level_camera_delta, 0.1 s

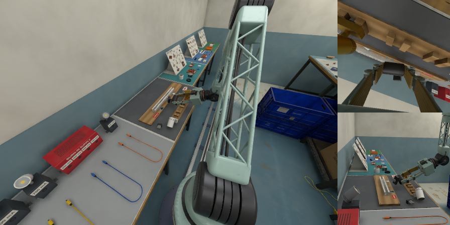R 66 638 812, -81 45 38, -31 23 -92, 71. Base. Head -32 45. Camera 716, 0 70 71, 100 0 0

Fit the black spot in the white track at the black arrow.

R490491498514488497490 B500500500 E501500
